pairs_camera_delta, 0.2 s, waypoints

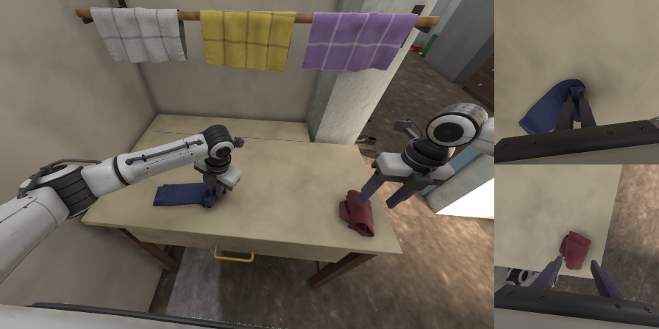R 356 102 513, -1 66 75, 99 8 -6, 71. L -106 98 633, -15 58 80, 85 49 -19, 13. Base. Head 6 49. Camera 1341, 0 -66 -75

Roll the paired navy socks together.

R: position x=-1 y=+0 z=+0 rotation rx=+0.1 ry=+0.2 rz=+0.0 | L: position x=+0 y=+2 z=+1 rotation rx=-0.1 ry=-0.1 rz=-0.1 grip=-7 | base forward=+0 left=+0 turn_left=+0.0
